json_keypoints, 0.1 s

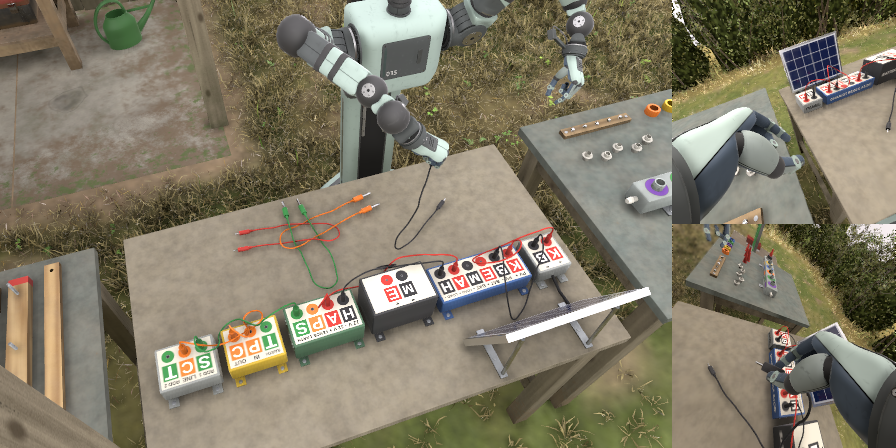R 514 -83 311, -20 15 -97, 54 84 1, 1, tips 15 31 104, 13 51 106, 6 38 53, -9 36 47. L 347 374 254, 6 -54 -84, -99 -12 0, 14, tips 13 -21 104, 13 -58 105, 5 -37 62, -8 -34 56. Base. Camera 1259 -561 1238, -56 17 -81, 30 95 0
{"right": {"points": [538.6, -100.9, 426.9, 508.6, -92.2, 310.6, 519.9, -74.7, 310.9], "thumb": [14.7, 30.8, 104.4], "index": [13.0, 50.6, 105.9], "middle": [5.6, 37.9, 52.6], "ring": [-9.1, 36.0, 47.0]}, "left": {"points": [339.0, 438.9, 354.5, 329.6, 371.8, 254.1, 363.6, 375.8, 254.0], "thumb": [12.6, -20.7, 104.4], "index": [12.7, -58.2, 105.1], "middle": [5.3, -36.8, 62.4], "ring": [-8.4, -33.6, 55.6]}, "base": [0.0, 0.0, 0.000]}

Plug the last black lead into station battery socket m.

{"right": {"points": [539.3, -105.3, 410.1, 524.9, -105.9, 290.6, 534.6, -88.4, 291.0], "thumb": [14.7, 42.8, 100.5], "index": [15.0, 38.0, 101.7], "middle": [5.6, 37.9, 52.5]}, "left": {"points": [339.0, 438.8, 354.6, 329.6, 371.7, 254.1, 363.7, 375.8, 254.1], "thumb": [13.0, -20.4, 104.4], "index": [12.6, -57.9, 105.0], "middle": [5.3, -36.8, 62.2], "ring": [-8.4, -33.6, 55.4]}, "base": [0.1, -0.2, 0.000]}
